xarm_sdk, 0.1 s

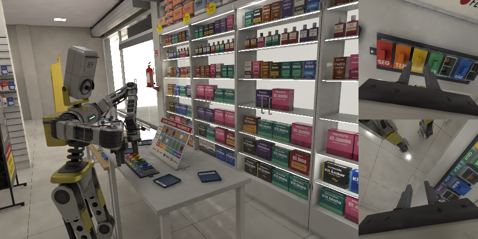R 266 -68 101, 0 0 -100, 26 96 0, 32. L 297 181 76, 7 0 -100, 50 -86 3, 32. Base. Camera 625 -1321 589, -2 98 -20, 100 1 -5
right.set_servo_cartesian([266.1, -68.4, 100.8, -179.9, -0.1, 164.8])
right.set_gripper_position(246)
left.set_servo_cartesian([297.4, 180.6, 76.2, 178.2, -3.5, 30.4])
left.set_gripper_position(247)
base.move(0.0, 0.0, 0.0)

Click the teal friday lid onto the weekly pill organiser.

right.set_servo_cartesian([266.1, -68.3, 100.8, -179.9, -0.1, 164.8])
left.set_servo_cartesian([298.8, 181.1, 76.1, 178.2, -3.5, 30.3])
base.move(-0.2, 0.0, 0.0)
